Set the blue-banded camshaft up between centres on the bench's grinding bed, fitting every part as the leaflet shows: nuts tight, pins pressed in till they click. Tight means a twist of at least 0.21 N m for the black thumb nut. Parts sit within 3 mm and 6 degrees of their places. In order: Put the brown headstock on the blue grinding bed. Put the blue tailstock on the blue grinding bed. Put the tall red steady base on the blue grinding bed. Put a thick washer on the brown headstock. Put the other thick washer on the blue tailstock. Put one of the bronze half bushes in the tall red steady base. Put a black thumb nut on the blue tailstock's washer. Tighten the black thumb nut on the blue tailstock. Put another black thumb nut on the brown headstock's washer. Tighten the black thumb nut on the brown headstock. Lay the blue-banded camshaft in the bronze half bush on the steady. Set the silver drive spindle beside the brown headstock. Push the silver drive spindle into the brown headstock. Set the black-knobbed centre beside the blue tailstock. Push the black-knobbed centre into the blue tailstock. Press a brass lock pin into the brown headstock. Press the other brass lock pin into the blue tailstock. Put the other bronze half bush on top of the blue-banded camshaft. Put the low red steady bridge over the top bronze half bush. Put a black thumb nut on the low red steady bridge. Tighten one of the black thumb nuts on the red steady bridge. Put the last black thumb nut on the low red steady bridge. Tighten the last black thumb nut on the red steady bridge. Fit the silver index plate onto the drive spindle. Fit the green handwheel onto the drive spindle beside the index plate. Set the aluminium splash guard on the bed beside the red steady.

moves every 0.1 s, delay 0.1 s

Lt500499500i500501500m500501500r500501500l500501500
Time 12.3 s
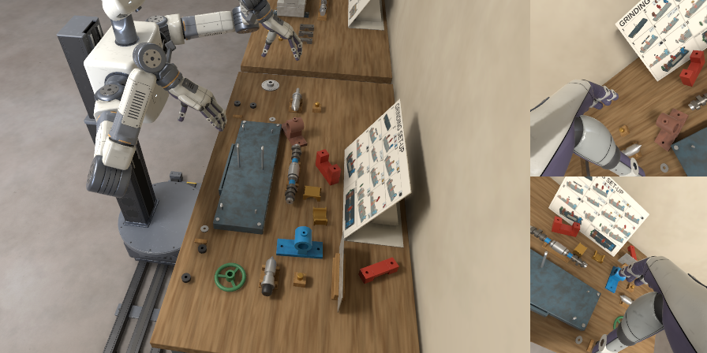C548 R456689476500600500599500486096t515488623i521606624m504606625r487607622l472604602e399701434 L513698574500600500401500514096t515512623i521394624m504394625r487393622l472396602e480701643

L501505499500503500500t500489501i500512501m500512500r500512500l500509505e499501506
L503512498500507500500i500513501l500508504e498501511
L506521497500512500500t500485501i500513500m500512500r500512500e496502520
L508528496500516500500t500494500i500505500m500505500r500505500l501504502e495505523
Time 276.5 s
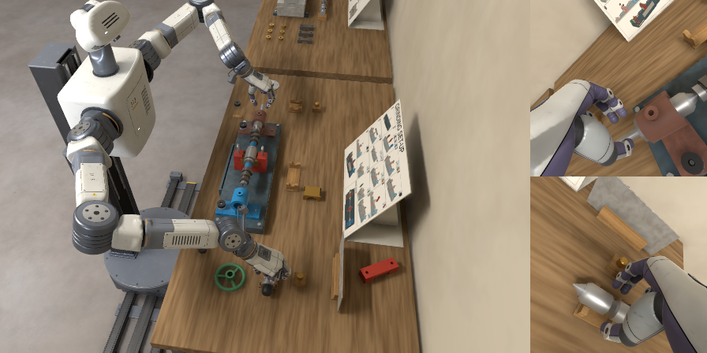C548 R502776407499600500599501486050t515515625i524579626m506579625r490540566l478539560e402700393 L496752576501600505401500515030t515476624i524430625m506431625r490460566l479461559e438693654

R500509500
hold
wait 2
Rt500507500i500495500m500495500
hold
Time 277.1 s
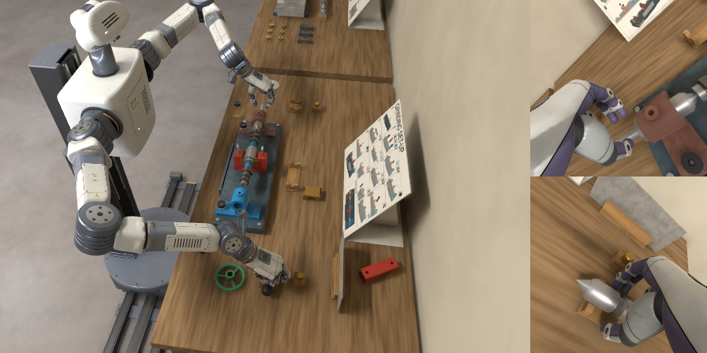C548 R502778407500600500599500486049t515515625i524579626m506579625r490540566l478539560e403701393 L496752576501600505401500515030t515476624i524430625m506431625r490460566l479461559e438693654

Ri500494500m500495500
Rt500505500i500494500m500501500
Rt500504500i500494500
Rt500504500i500494500
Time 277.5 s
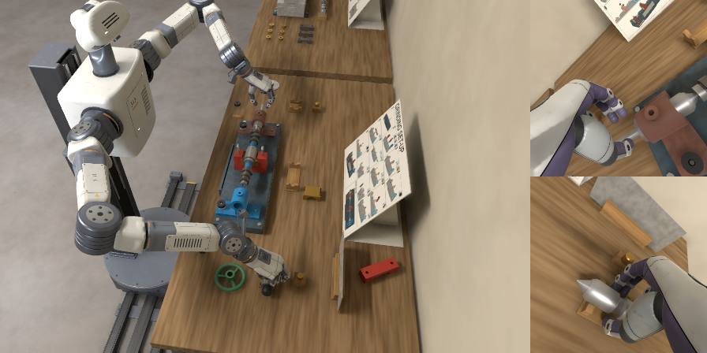C548 R502778407500600500599500486036t515523625i524571626m507576626r490540566l478539560e403701393 L496752576501600505401500515030t515476624i524430625m506431625r490460566l479461559e438693654

Rt500505500i500494500
Rt500505500i500494500
Rt500505500i500499500
Rt500505500
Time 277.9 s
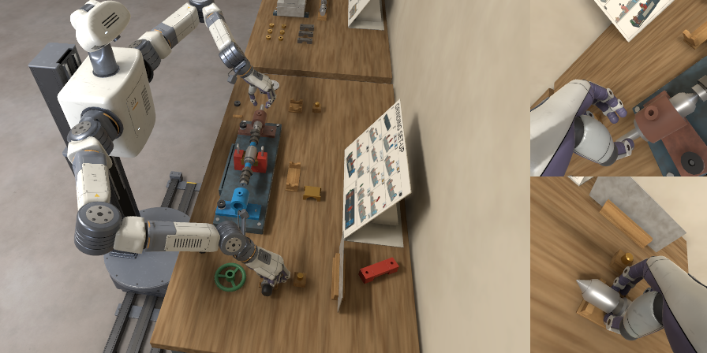C548 R503778407500600500599500486029t515528625i524567626m507577625r490540566l478539560e403701393 L496752576501600505401500515030t515476624i524430625m506431625r490460566l479461559e438693654

Rt500508498i499493498m500496499l501500499
Rt502522492i498484495m499488497r500500497l501500498
Rt504534484i497477492m499481494l501500497
Ri497477492r500500497
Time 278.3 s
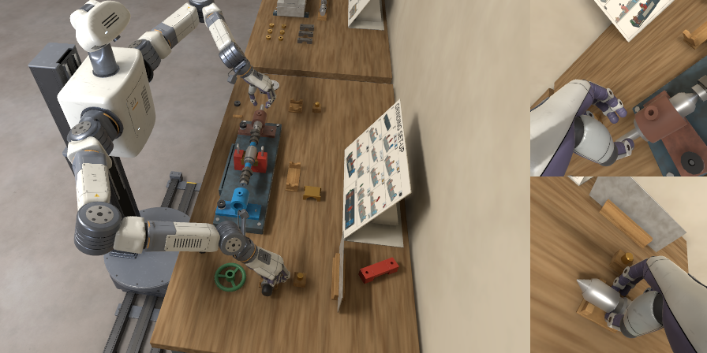C548 R502779407500600500599500486023t515531624i524567626m506572624r490540564l479539558e403701393 L496752576501600505401500515030t515476624i524430625m506431625r490460566l479461559e438693654

Rt505533484i496476491m499492498r500500497l501500497
Rt506533483i496476490m499492497r500500497
Rr500500497l500500498
Ri496475490r500500497l500500498
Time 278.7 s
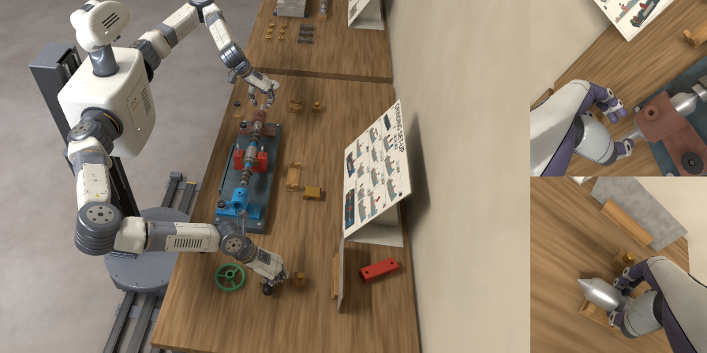C548 R502779407499600500599501486017t515534623i525566626m506568623r490540561l479539555e403701393 L496752576501600505401500515030t515476624i524430625m506431625r490460566l479461559e438693654

hold
R501496499r500501497l500501498
R501485499
R499473500
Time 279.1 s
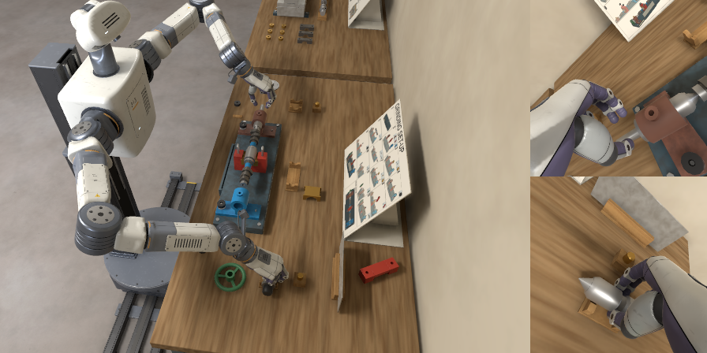C548 R502779407499600500599501486017t514535623i522566626m506568623r490540558l479540553e403700393 L496752576501600505401500515030t515476624i524430625m506431625r490460566l479461559e438693654

R490464509500501499500t506531484r500501499l500501499e484489496
R478465521499501499500e477490494
R467472533499501499500e472495493
R462481538499502500500r499501499l500501499
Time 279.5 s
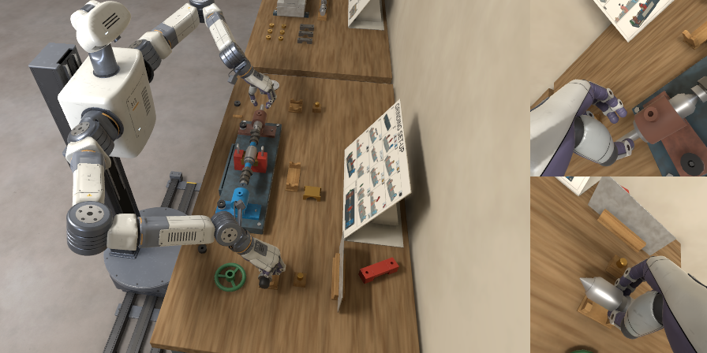C548 R497768411500600500599500485017t514535623i521566626m505568623r490541557l478541552e395697391 L496752576501600505401500515030t515476624i524430625m506431625r490460566l479461559e438693654

R458488542499502500500
R459490542
R463491543499501500500
R471492541
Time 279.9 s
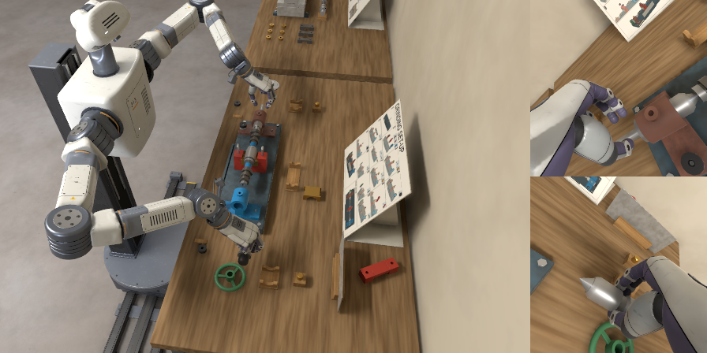C548 R481764427501600499599499483017t514535623i521566626m505568623r490542556l478542551e386700389 L496752576501600505401500515030t515476624i524430625m506431625r490460566l479461559e438693654

R484494535
R495496527
R500498516
hold
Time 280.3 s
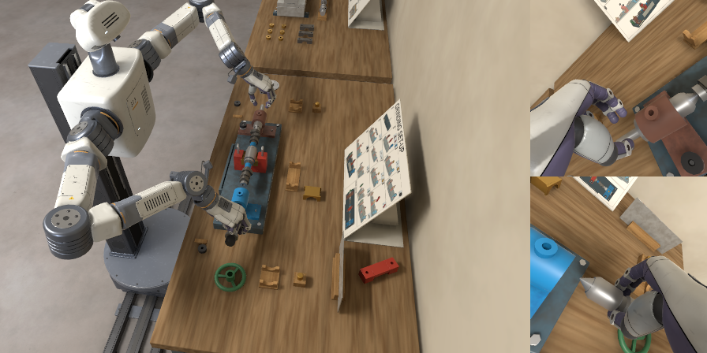C548 R476762440501600498598499482017t514535623i521566626m505568623r490542556l478542551e390698390 L496752576501600505401500515030t515476624i524430625m506431625r490460566l479461559e438693654

hold
hold
hold
hold
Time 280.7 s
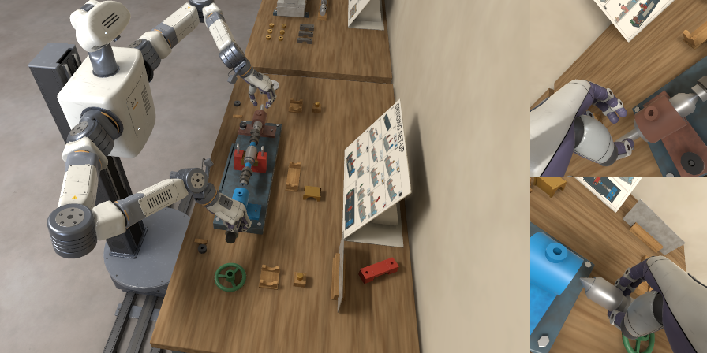C548 R475762440500600498598500482017t514535623i521566626m505568623r490542556l478542551e390698390 L496752576501600505401500515030t515476624i524430625m506431625r490460566l479461559e438693654

R500498503
R500498505e505494502
R500498506
R501498506t506531485i499474489m500492498r500501500
R500498506
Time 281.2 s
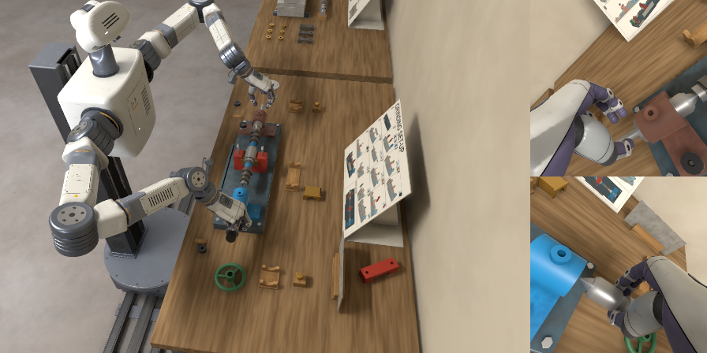C548 R476762442500600498598500482017t514535623i522566626m505568623r490542556l478542551e392697390 L496752576501600505401500515030t515476624i524430625m506431625r490460566l479461559e438693654

R500498506
R500498506i494476490m500489496
R500498506500499500500t508529486i493477491m500487495
R500498507
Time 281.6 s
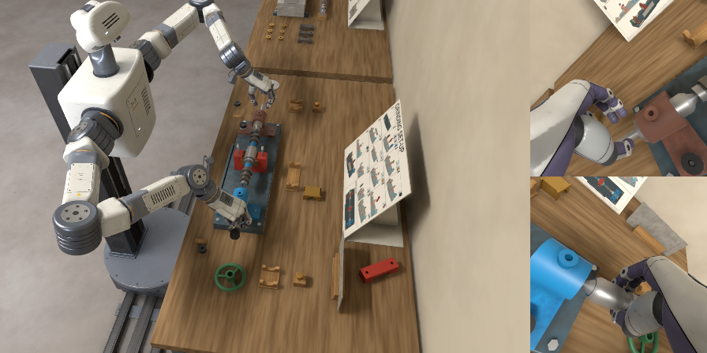C548 R476763444500600498598500482010t512539621i526561624m506567624r490543556l478542551e394696391 L496752576501600505401500515030t515476624i524430625m506431625r490460566l479461559e438693654

R500497507
R500497507t509529486i494476490
R500497507
R500496508500499500500
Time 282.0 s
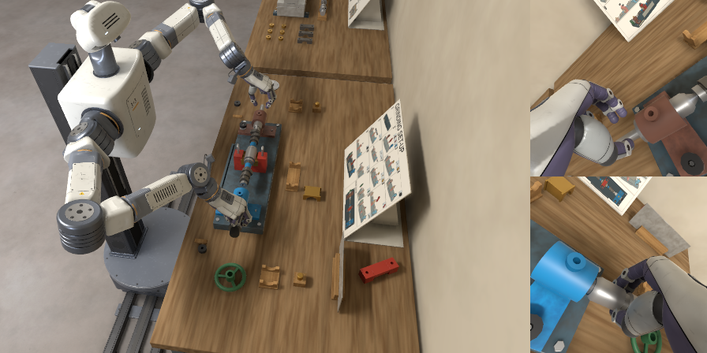C548 R476763446500600498599500483009t513539622i528560625m506566624r490543556l478542551e396696392 L496752576501600505401500515030t515476624i524430625m506431625r490460566l479461559e438693654

R499497501500500500500
R498495500
Rt509530485i490477489
hold
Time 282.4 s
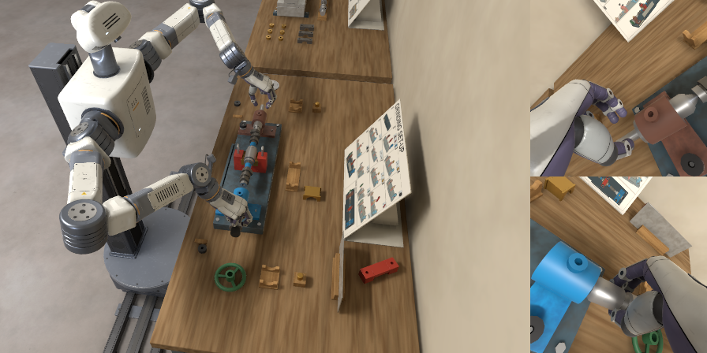C548 R476764446499600498598500482009t514539622i530559625m506566624r490543556l478542551e396696392 L496752576501600505401500515030t515476624i524430625m506431625r490460566l479461559e438693654

hold
Rt509529485i498475488m500493497
R500496500i500476489m500495498
R500496500499500500500
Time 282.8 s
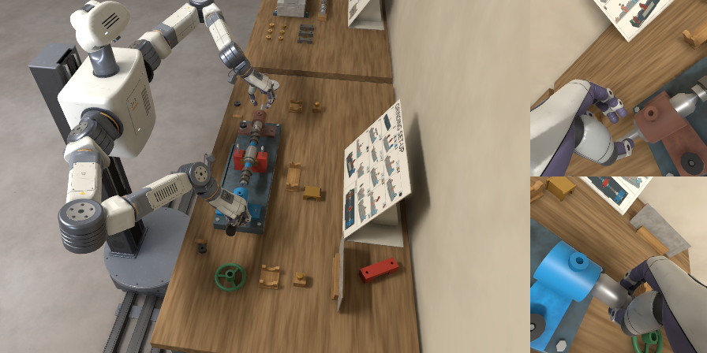C548 R476763446499600498599500483006t515539622i520560624m506562623r490543556l478542551e396696392 L496752576501600505401500515030t515476624i524430625m506431625r490460566l479461559e438693654

R499497501
R499497501498501500500
R499498502498502500500
R500499502497502500500
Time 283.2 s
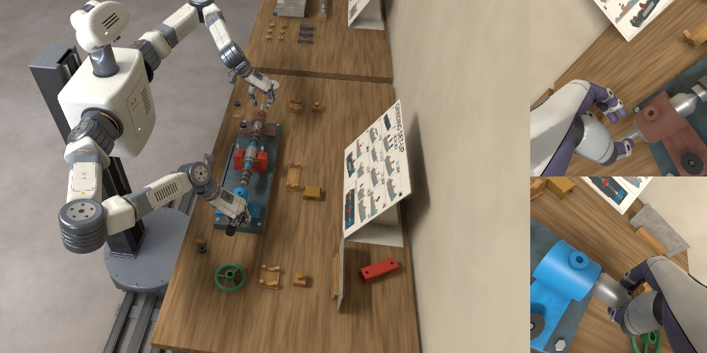C548 R476763446499600495598500482006t516540622i520560624m506562623r490543556l478542551e397696392 L496752576501600505401500515030t515476624i524430625m506431625r490460566l479461559e438693654

R500499502497501500500t506528485i499476489
R499499502497501500500
R499499502498502501500
R499499502498501501500
